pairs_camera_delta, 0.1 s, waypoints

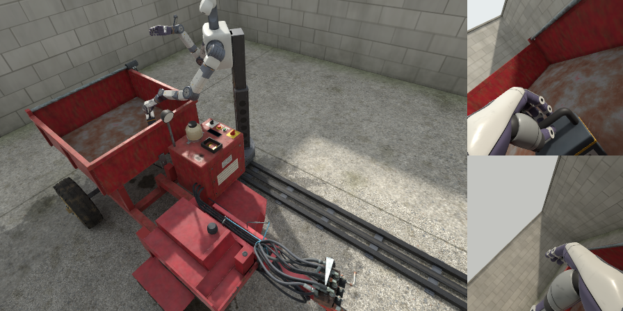R -587 -962 2130, -15 63 -76, -98 -20 2, 96, tips 15 -12 123, 21 106 124, 4 106 125, -13 107 122, -28 104 102. L -716 -368 2306, -27 70 66, 94 5 34, 5, tips 19 -35 124, 27 -57 124, 5 -54 123, -12 -54 121, -27 -58 109. Base. Camera 2092, -6 -72 -69

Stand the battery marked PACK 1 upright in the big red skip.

R: position x=+0 y=+0 z=+0 | L: position x=+2 y=+2 z=+0 rotation rx=+0.0 ry=+0.2 rz=-0.3 grip=+37 thumb thumb_x=-3 thumb_y=+20 thumb_z=+0 index index_x=-2 index_y=-18 index_z=+1 middle middle_x=-1 middle_y=-19 middle_z=+1 ring ring_x=+0 ring_y=-22 ring_z=+1 little little_x=+0 little_y=-18 little_z=+0 | base forward=+0 left=+0 turn_left=+0.0
